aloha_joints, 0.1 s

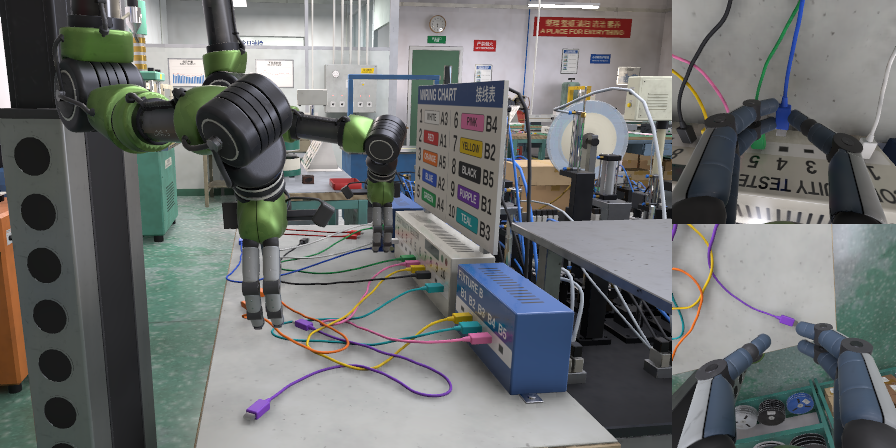R joints 37 -12 104 31 -114 52, 331 -347 132, 7 -5 -100, 11 -99 6, 28, tips 0 -23 145, 12 21 146, -12 22 147. L joints -8 -1 84 -33 -95 -70, 432 217 73, 2 -9 -100, -19 98 -9, 9, tips 0 12 144, 12 -14 146, -12 -14 146. Torso joints 816. Base. Camera 497 -982 383, -13 97 -22, 99 13 0
[-0.145, -0.023, 1.470, -0.570, -1.654, -1.223, 0.07, 0.000, 0.012, 0.144, 0.012, -0.014, 0.146, -0.012, -0.014, 0.146, 0.648, -0.201, 1.814, 0.533, -1.995, 0.913, 0.22, 0.000, -0.023, 0.145, 0.012, 0.021, 0.146, -0.012, 0.022, 0.147, 0.816, 0.000, 0.000, 0.000]

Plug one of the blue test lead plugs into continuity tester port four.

[-0.145, -0.014, 1.453, -0.573, -1.651, -1.215, 0.00, 0.000, -0.011, 0.131, 0.012, 0.011, 0.134, -0.012, 0.011, 0.134, 0.647, -0.201, 1.813, 0.533, -1.994, 0.914, 0.22, 0.000, -0.023, 0.145, 0.012, 0.021, 0.146, -0.012, 0.023, 0.147, 0.816, 0.000, 0.000, 0.000]
